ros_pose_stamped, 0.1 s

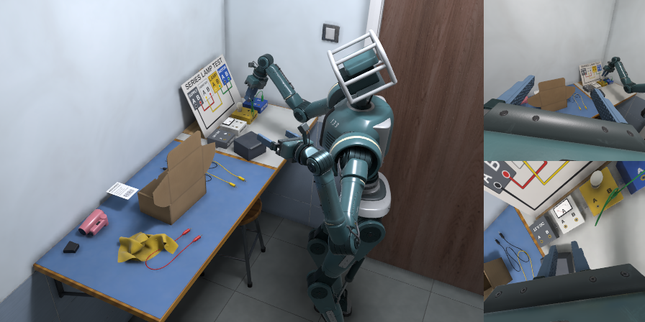R 499 -526 218, 37 1 -93, -60 -76 -24, 28. L 328 336 550, 68 -73 -7, -72 -65 -25, 110. Base. Camera 267 1760 1460, 10 -81 -58, -99 -12 0
right_pose: {position: {x: 0.4992, y: -0.5260, z: 0.2178}, orientation: {x: -0.922, y: 0.338, z: -0.174, w: 0.067}}
right_gripper: {position: 0.0276}
left_pose: {position: {x: 0.3281, y: 0.3361, z: 0.5501}, orientation: {x: 0.628, y: -0.375, z: 0.654, w: 0.192}}
left_gripper: {position: 0.1100}
base: {forward: 0.0000, left: 0.0000, turn_left: 0.000}

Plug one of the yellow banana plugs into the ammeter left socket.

right_pose: {position: {x: 0.5089, y: -0.4703, z: 0.2061}, orientation: {x: -0.929, y: 0.341, z: -0.115, w: 0.086}}
left_pose: {position: {x: 0.3290, y: 0.3372, z: 0.5496}, orientation: {x: 0.628, y: -0.374, z: 0.654, w: 0.192}}
